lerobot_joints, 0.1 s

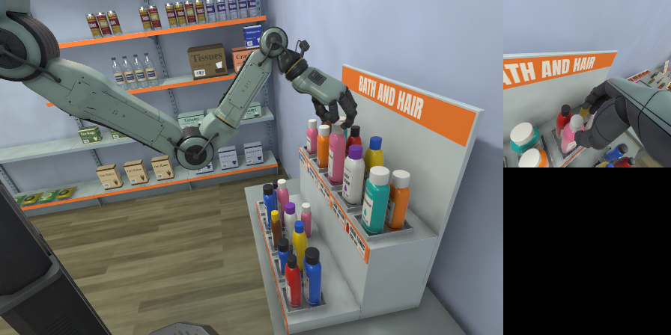R joints 30 38 100 -27 -102 59, 633 -400 465, 35 -4 -94, -10 -99 0, 50, tips 20 21 149, 31 91 150, 8 91 149, -13 48 80. Torso joints 840. Base. Camera -33 -722 748, 60 62 -50, 66 -74 -12
{"j1.pos": 29.7, "j2.pos": 37.8, "j3.pos": 99.8, "j4.pos": -26.8, "j5.pos": -102.4, "j6.pos": 58.8, "grip.pos": 44, "thumb_x.pos": 19.6, "thumb_y.pos": 21.4, "thumb_z.pos": 149.0, "index_x.pos": 31.1, "index_y.pos": 90.9, "index_z.pos": 149.8, "middle_x.pos": 7.6, "middle_y.pos": 91.1, "middle_z.pos": 149.4, "ring_x.pos": -13.4, "ring_y.pos": 48.3, "ring_z.pos": 79.7, "t1.pos": 840.3, "forward.pos": 0.0, "left.pos": 0.0, "turn_left.pos": 0.0}

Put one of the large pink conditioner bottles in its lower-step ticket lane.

{"j1.pos": 29.5, "j2.pos": 39.2, "j3.pos": 98.1, "j4.pos": -25.2, "j5.pos": -100.8, "j6.pos": 59.2, "grip.pos": 44, "thumb_x.pos": 19.6, "thumb_y.pos": 21.5, "thumb_z.pos": 149.0, "index_x.pos": 31.1, "index_y.pos": 90.4, "index_z.pos": 149.7, "middle_x.pos": 7.6, "middle_y.pos": 91.2, "middle_z.pos": 149.4, "ring_x.pos": -13.4, "ring_y.pos": 48.3, "ring_z.pos": 79.8, "t1.pos": 840.2, "forward.pos": -0.2, "left.pos": 0.0, "turn_left.pos": 0.0}
